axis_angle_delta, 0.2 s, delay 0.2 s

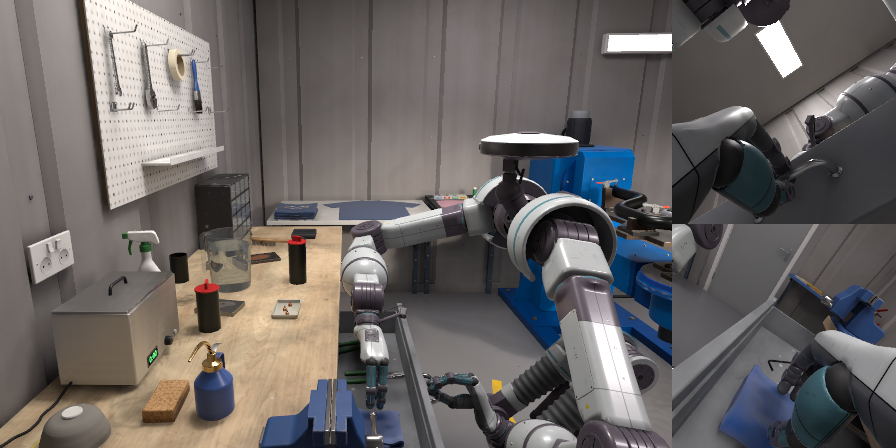R 540 302 804, 1 23 -97, 0 97 23, 37, tips 21 29 153, 30 86 154, 6 87 154. L 387 226 780, 99 1 13, 13 1 -99, 0, tips 22 -49 152, 30 -63 154, 6 -64 153. Base. Camera 594 1293 1472, 4 -97 -23, -100 -4 -1

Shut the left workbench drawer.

right position: 0.0 -1.6 8.0; rotation: -0.03 -0.71 -0.71 0.1; gripper: 3.6; thumb: 0.0 0.0 0.0; index: 0.0 0.0 0.0; middle: 0.0 0.0 0.0
left position: -0.1 0.2 0.0; rotation: 0.77 0.47 0.42 0.1; gripper: 0.0; thumb: 0.1 -2.1 -0.8; index: -0.2 1.3 -0.6; middle: 0.1 0.2 -0.1
base: 0.0 0.0 0.0
